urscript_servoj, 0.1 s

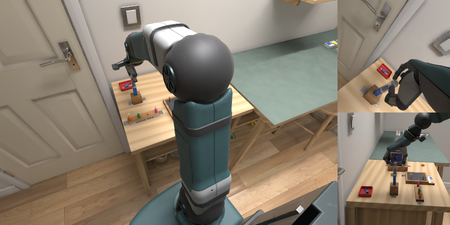R joints 7 11 104 28 0, 609 -49 963, 0 0 -100, 99 -11 0, 10, tips 17 30 106, 20 65 108, 7 45 70. Torso joints 474. Camera 7 132 1424, 56 -35 -75, -53 -85 0
servoj([0.1165, 0.1847, 1.8162, 0.4916, -0.0042])
rq_move(228)
set_thumb([0.017, 0.030, 0.106])
set_index([0.020, 0.065, 0.108])
set_middle([0.007, 0.045, 0.070])
set_torso([0.474])

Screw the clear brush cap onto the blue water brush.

rq_move(237)
set_thumb([0.005, 0.032, 0.106])
set_index([0.030, 0.061, 0.108])
set_middle([0.007, 0.045, 0.069])
